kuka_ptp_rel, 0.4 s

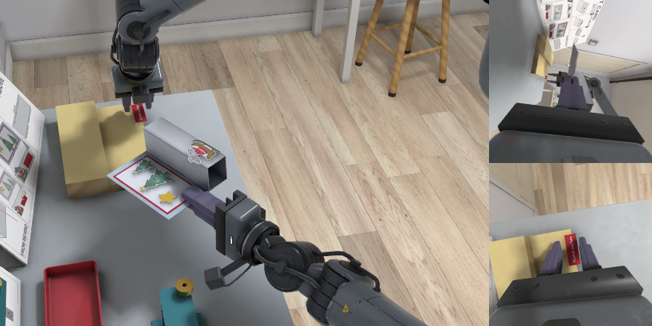R joints 64 54 -101 45 -52 -16 -7, 476 -688 47, 2 -45 -89, -100 -4 0, 34. L joints 31 1 -93 69 32 1 -52, 430 -270 151, 56 -83 0, 0 0 100, 2. Torso joints 702. Camera 550 529 911, -19 -74 -65, -97 23 2

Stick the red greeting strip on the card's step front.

R: PTP_REL {A1 -1.21, A2 -1.31, A3 -0.04, A4 -2.22, A5 1.17, A6 0.83, A7 -0.35}
L: PTP_REL {A1 0.01, A2 0.06, A3 -0.01, A4 0.08, A5 0.00, A6 -0.03, A7 -0.01}
L: GRIP(0.5)
